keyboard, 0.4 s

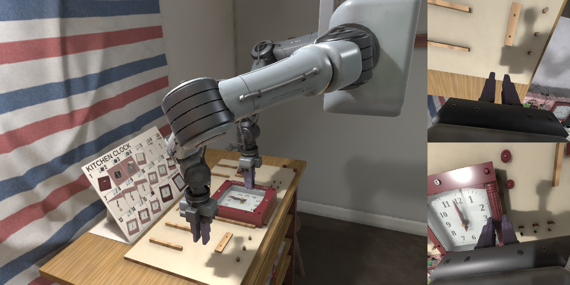R 103 622 1102, 0 100 0, 44 0 90, 19. L -70 581 739, 0 100 0, 90 0 -43, 18. Base. Camera 697, -2 37 93, 100 6 0

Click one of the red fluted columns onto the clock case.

R> z13
